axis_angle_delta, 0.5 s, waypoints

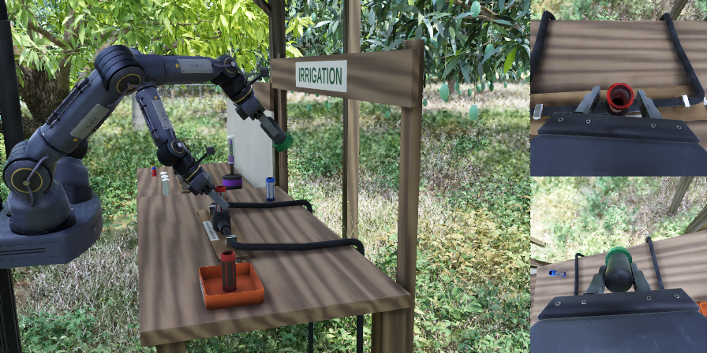R 691 -57 334, 62 15 -77, 1 -98 -17, 42. L 551 34 101, 68 -4 -73, -6 -100 0, 66. Base. Camera 429 -1528 515, 16 96 -21, 99 -17 -3

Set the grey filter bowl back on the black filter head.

right position: -1.6 1.0 -0.7; rotation: -0.73 0.50 0.46 5.2; gripper: 3.6
left position: -1.7 0.1 1.8; gripper: 6.8
